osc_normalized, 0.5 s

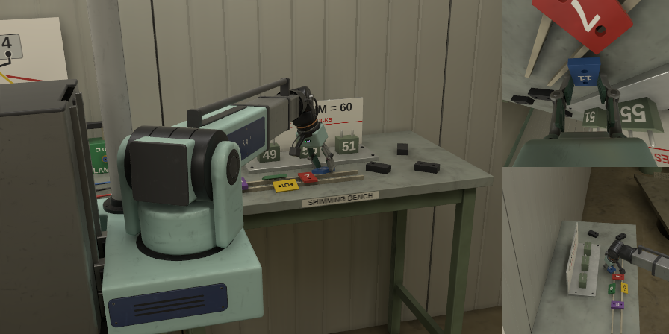R 514 647 27, 38 13 -91, -63 76 -15, 39. Base. Camera -3 -839 578, 18 93 -33, 98 -21 -4

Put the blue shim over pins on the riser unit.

[-0.233, 0.154, 0.330, 0.065, -0.023, -0.242, 0.99, 0.000, 0.000, 0.000]
